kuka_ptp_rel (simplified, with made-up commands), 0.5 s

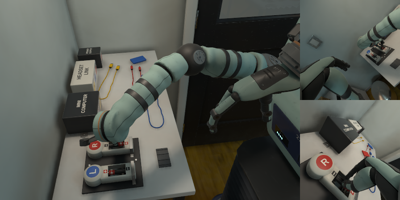R joints 131 24 -126 53 154 -118 173, 647 -129 52, 0 0 -100, -4 -100 0, 0, tips 13 31 105, 14 49 105, 6 37 63. L joints 159 69 -79 109 152 -122 118, 403 100 345, 0 0 -100, -100 0 0, 81, tips 13 10 103, 18 -89 104, 3 -90 105. Torso joints 123. Base. Camera 590 343 628, -9 -75 -66, -99 14 -2

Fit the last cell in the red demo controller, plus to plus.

R: PTP_REL {A1 -1.54, A2 -0.44, A3 0.08, A4 -0.23, A5 -1.44, A6 1.51, A7 -0.21}
R: SET_thumb({thumb_x 0.2, thumb_y 6.4, thumb_z -1.7})
R: SET_index({index_x 0.9, index_y -6.4, index_z -1.6})
R: SET_middle({middle_x 0.0, middle_y 0.0, middle_z -1.1})
L: PTP_REL {A1 -0.20, A2 -0.21, A3 -0.01, A4 -0.26, A5 -0.19, A6 0.05, A7 -0.15}
